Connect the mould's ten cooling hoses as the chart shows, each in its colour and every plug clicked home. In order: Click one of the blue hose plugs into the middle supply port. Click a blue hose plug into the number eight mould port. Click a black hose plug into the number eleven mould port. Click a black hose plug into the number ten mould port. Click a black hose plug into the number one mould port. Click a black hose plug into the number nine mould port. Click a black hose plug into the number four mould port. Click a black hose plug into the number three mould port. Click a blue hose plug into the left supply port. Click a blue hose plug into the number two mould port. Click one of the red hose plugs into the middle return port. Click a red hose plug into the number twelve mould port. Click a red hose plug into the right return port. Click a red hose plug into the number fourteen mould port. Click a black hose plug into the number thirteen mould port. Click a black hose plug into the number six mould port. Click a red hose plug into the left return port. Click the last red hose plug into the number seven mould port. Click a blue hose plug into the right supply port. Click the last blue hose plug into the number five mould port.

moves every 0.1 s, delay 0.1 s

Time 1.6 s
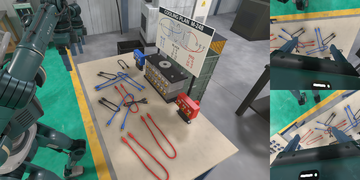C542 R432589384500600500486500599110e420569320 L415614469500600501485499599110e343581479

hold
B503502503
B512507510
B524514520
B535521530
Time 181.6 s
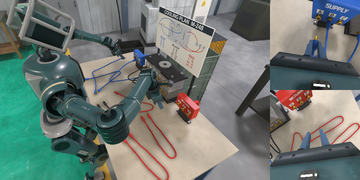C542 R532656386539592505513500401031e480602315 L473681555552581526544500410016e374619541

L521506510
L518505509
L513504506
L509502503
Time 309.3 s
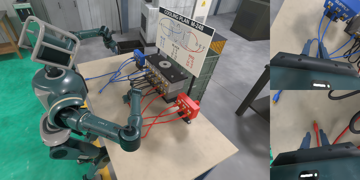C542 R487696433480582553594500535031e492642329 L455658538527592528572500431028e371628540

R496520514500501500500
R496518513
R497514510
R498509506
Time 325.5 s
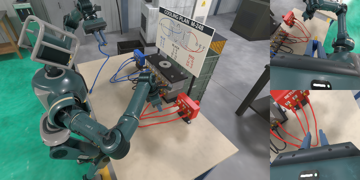C542 R531658382539592505511500401028e480626314 L459589432552565445427500432016e389588513

L517499493500475499500
L516496493500476498500e493481473
L516491493500476498500e501484472
L515483492499476497500e507485470
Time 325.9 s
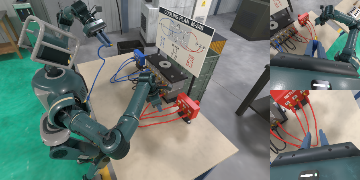C542 R531658382539592505511500401028e480626314 L466588429569564466456500410016e386579501

L514475492499476495500e509486468
L513467493499476494500e511487463
L512462495499477495500e513489460
L509463500499479496500e514493465
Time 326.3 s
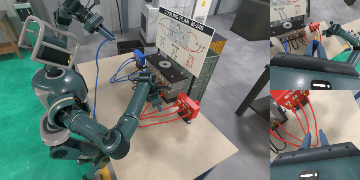C542 R531658382539592505511500401028e480626314 L472574426580559491489500401016e391574486

L506469507500482497500e513497473
L503483507500489499500e508499485
L501495503
hold
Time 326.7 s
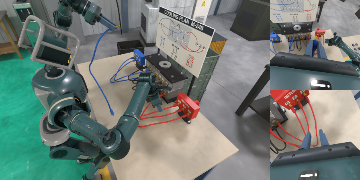C542 R531658382539592505511500401028e480626314 L473566428581558505507499400016e394573478

hold
hold
L498494518500498500500e503504512
L495489538500496500500e500506523
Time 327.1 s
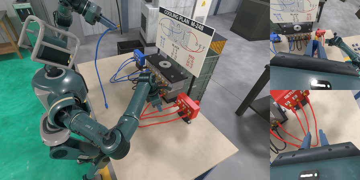C542 R531658382539592505511501401028e480626314 L473565431581558507508500400016e395574480

L493489553500497500500
L491492558
L491494560
L491495559
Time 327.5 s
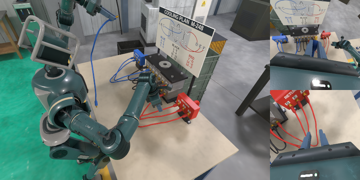C542 R531658382539592505511501401028e480626314 L470562452581557509511500401016e392576492

L492496558
L492499557500499501500
L494511551499498502500
L497524543499498502500
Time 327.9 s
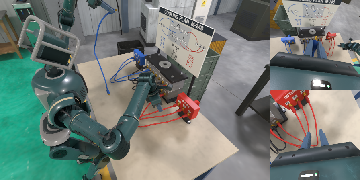C542 R531658382539592505511501401028e480626314 L466563479581558509512499401016e385584510

L501538535499497503500
L504549529499496505500e489522526
L505555525499495505500
L505556524499495505500
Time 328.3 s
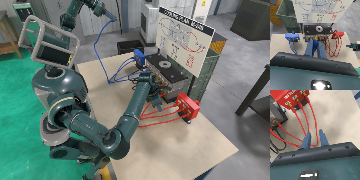C542 R531658382539592505511501401028e480626314 L468580491577562512516499401016e382592519

L505557524498495505500
L505558524498495505500
L505558524499495505500
L505557523499496505500e492522514
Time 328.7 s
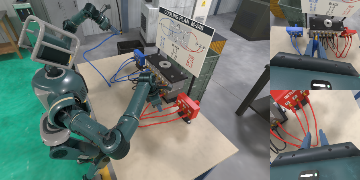C542 R531658382539592505511501401028e480626314 L470605501572567517524498403016e379603529

L505556523498496505500
L505557524498495505500
L505557524498495505500
L506558523499495505500
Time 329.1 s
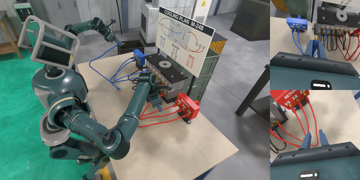C542 R531658382539592505511501401028e480626314 L473633513565574520532498405016e376616536

L506557523499495504500e498518507
L505557523499496504500
L505557523498496505500
L505557523498495505500
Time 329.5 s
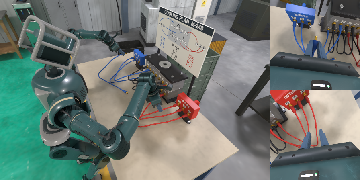C542 R531658382539592505511500401028e480626314 L475658523558578523538499408016e376624539

L507551522499495504500
L509546520499496503500e509511502
L513536518499498503500
L518526516499499502500
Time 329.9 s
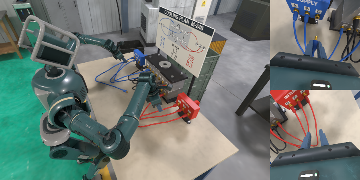C542 R531658382539592505511500401028e480626314 L478676531552581525543500410016e378629540

L522517514
L524511512
L522506510
L519505508
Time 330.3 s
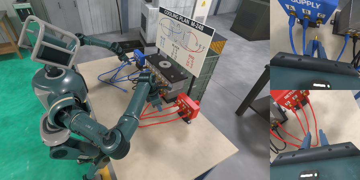C542 R531658382539592505511500401028e480626314 L489684537551582525544500410016e388631539

L514504506
L509503504
hold
hold
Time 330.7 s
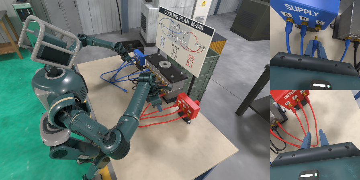C542 R531658382539592505511500401028e480626314 L493685539551582525544500410016e392632538

hold
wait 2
L503500501
L506500502
L509500503
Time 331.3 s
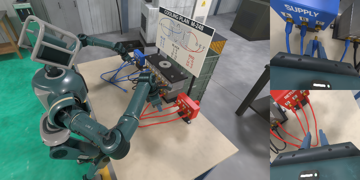C542 R531658382539592505511500401028e480626314 L493685540552582525544500410016e392632538

L511499505e510496496
L511499505
L509499504
L508500504
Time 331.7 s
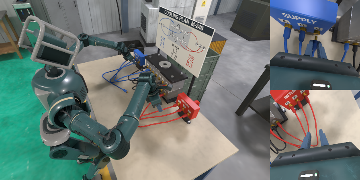C542 R531658382539592505511500401028e480626314 L498685542551582525544500410016e397631536

L509500504
L510499504
L510500504
L509500504
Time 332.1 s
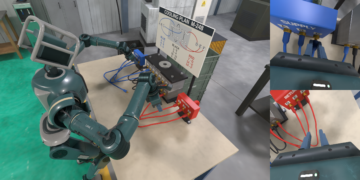C542 R531658382539592505511500401028e480626314 L500685543551582525544500410016e399632535

L510500504
hold
hold
hold
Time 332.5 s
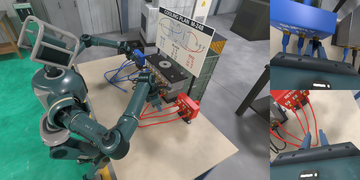C542 R531658382539592505511501401028e480626314 L502685544550583525544500410016e401632535

L502500500
L499500499
L498500498
hold
hold
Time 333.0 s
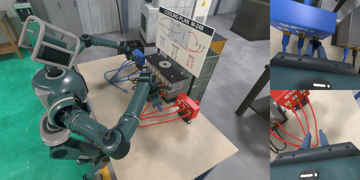C542 R531658382538592505511500401028e480626314 L502685544552582526544500410016e400632535

L500499500500500500500
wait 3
L499500500500500500515
L499500500500500500512
hold
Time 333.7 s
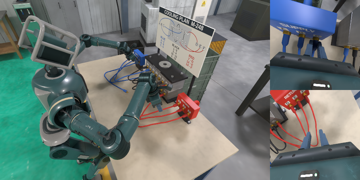C542 R531658382539592505511500401028e480626314 L502685544552582525544500410017e400632535

hold
L500500500
L498497498
L494493497
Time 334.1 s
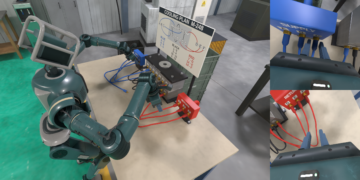C542 R531658382539592505511500401028e480626314 L501684543552582525544500410028e399632535

L490486495
L487480493
L482476491
L477473489
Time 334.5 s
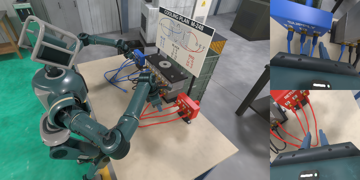C542 R531658382539592505511500401028e480626314 L497678541552582525544500410028e396630536

L475475485500504500500
L475479478500510500503
L478486468500517500500
L480492460500523500500
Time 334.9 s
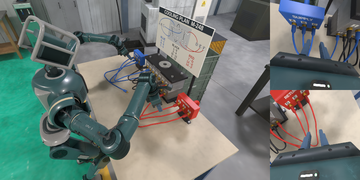C542 R531658382539592505511500401028e480626314 L486668533555581520535500406031e386627538

L482496451500527500500e484501502
L484499445500529500500e489500501
L485501441500530499500e494502501
L484502440499530499500e498503501
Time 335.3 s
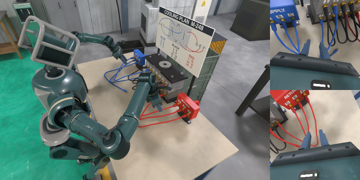C542 R531658382539592505511500401028e480626314 L479666511559581498496500400031e379628539

L485509443499528500500e503504501
L487518449499526500500e507507501
L490530457499523500500e509512502
L491541466498520500500e509515502
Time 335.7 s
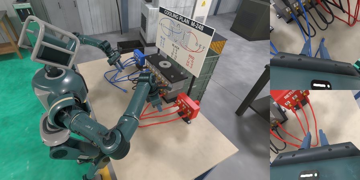C542 R531658382539592505511500401028e480626314 L473673486554580473454500411031e381631540

L493547475498517500500e509517502
L495545482499514499500e509517501
L497535488499509499500
L498523493499505500500
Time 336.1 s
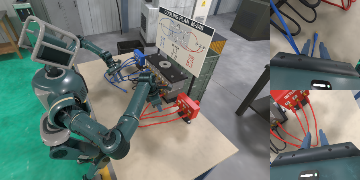C542 R531658382539592505511500401028e480627314 L471692478548579461437500422031e384638540

L499512497500503500500
hold
hold
hold
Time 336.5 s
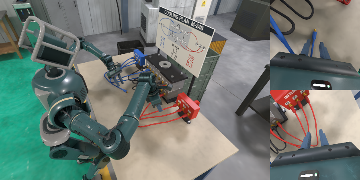C542 R531658382539592505511500401028e480627314 L471695477547579460435500424031e385639540

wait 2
L502502499500499500500
L505505496501498501495
L509509493501497502500
L512512491502496502497
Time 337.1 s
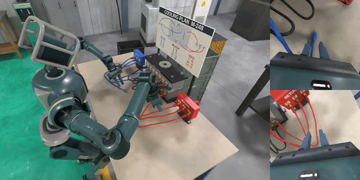C542 R531658382539592505511500401028e480627314 L473697476546580462437500422026e389639540

L512515490502496501500
L512515490501497501500
L510515492
L508513494
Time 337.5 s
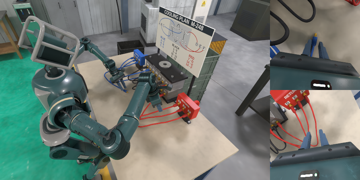C542 R531658382539592505511500401028e480627314 L477702472546582466441500420025e396640538

L506510496
L504506497
hold
L500501499
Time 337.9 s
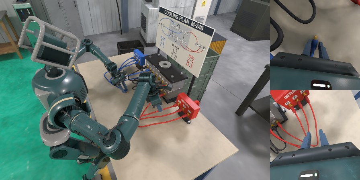C542 R531658382539592505511500401028e480627314 L480706470546582466441500420025e400642536

L500500500500500500475
hold
L500500500
hold
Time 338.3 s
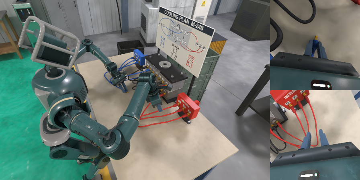C542 R531658382539592505511500401028e480627314 L480706470546582466441500420017e400642536

hold
hold
L498496502
L495491504
L491484507e488489503
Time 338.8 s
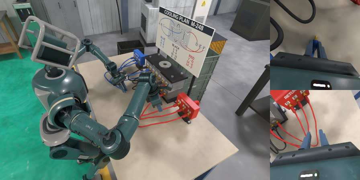C542 R531658382539592505511500401028e480627314 L479705471546582466441500420016e400642536

L487478510
L484472512
L482468514
L481466515501500501500
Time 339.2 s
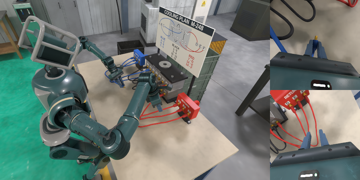C542 R531658382539592505511500401028e480627314 L473695475547581465441500420016e392637539

L481466514
L482467513500499500500
L485467513500498500500
L494466509501494500500
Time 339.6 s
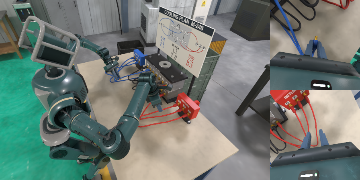C542 R531658382539592505511500401028e480627314 L464678482547581466442500419016e376634541

L505467502501489501500e504480496
L519470495500484501500
L531474489500480500500
L539483484500478499500
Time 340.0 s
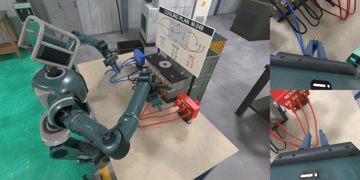C542 R531658382539592505511500401028e480626314 L471665480552582477461499408016e384624538

L541489480501477499500
L537495475500477499500
L533499471500477499500
L530501469500477499500e548476460
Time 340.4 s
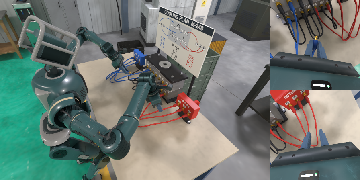C542 R531658382539592505511500401028e480626314 L487663470557582496493500400016e405614526

L529503471500477499500
L533506478500478499500
L539509485500480500500
L544512494500483500500
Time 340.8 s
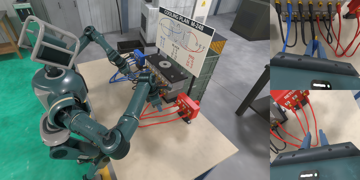C542 R531658382539592505511500401028e480626314 L502665460556582515525500403016e424609508

L547515501500485499500
L544516507500488499500
L540515509500491499500
L532513510500495500500
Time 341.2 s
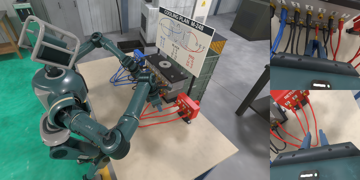C542 R531658382539592505511500401028e480626314 L520671462552582525542501409016e436616496

L525511509499498500500
L516507507
L509505505
L504502502
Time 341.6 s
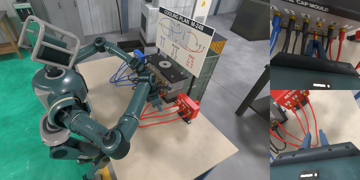C542 R531658382539592505511500401028e480626314 L528674465552582525544500410016e439620493

hold
hold
hold
L500500500500499500500
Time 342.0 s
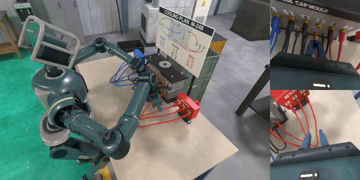C542 R531658382539592505511500401028e480626314 L528675465552582525544500410015e439621493

hold
hold
hold
hold
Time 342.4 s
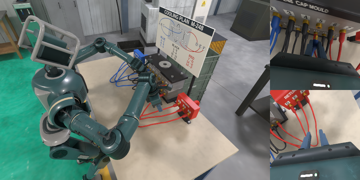C542 R531658382539592505511500401028e480626314 L528675465552582526545500410016e439621492

hold
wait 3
L503500501499499502500
L507500502499499503500
L510500503498498505500
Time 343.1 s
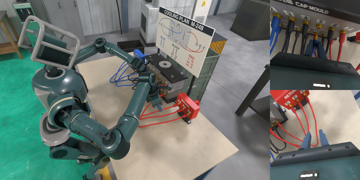C542 R531658382539592505511500401028e480626314 L530675466550583525545500411016e440622491

L512498504497498505500
L511499504
L510500504499499501500
L508499504
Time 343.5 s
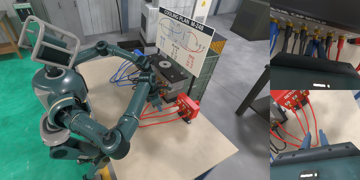C542 R531658382539592505511500401028e480626314 L534675468545586524547500412016e443625487

L506499503500500500500
L503500501
hold
hold
L503501501
